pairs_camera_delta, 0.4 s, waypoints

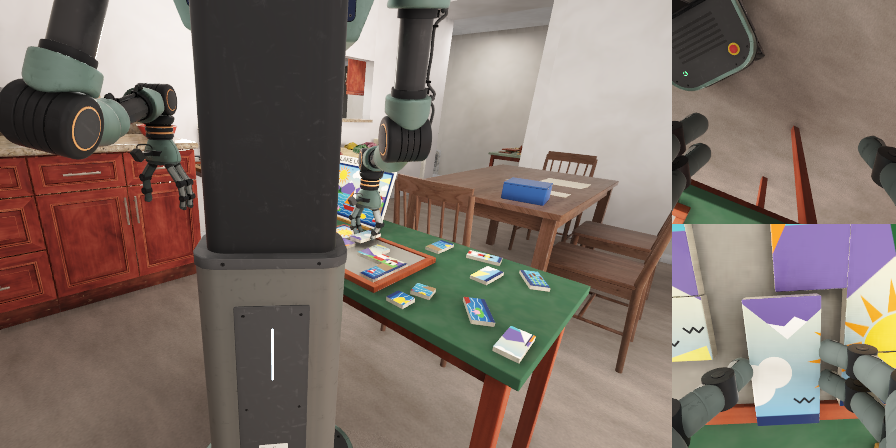R 96 29 1120, -5 95 32, -69 -26 67, 44, tips 0 -30 145, 12 31 147, -12 31 147. L -420 -62 866, -5 95 32, -94 -15 31, 103, tips 0 61 145, 12 -59 147, -12 -59 147. Base. Camera 422, 5 -95 -32

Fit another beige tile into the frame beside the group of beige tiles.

R: position x=+1 y=+8 z=+1 rotation rx=+0.3 ry=+0.3 rz=+0.3 grip=-15 thumb thumb_x=+0 thumb_y=+9 thumb_z=-2 index index_x=+0 index_y=-7 index_z=-1 middle middle_x=+0 middle_y=-7 middle_z=-1 | L: position x=+0 y=+0 z=+0 rotation rx=+0.1 ry=+0.0 rz=+0.0 grip=+1 thumb thumb_x=+0 thumb_y=+0 thumb_z=+0 index index_x=+0 index_y=+0 index_z=+0 middle middle_x=+0 middle_y=+0 middle_z=+0 | base forward=+0 left=+0 turn_left=+0.0
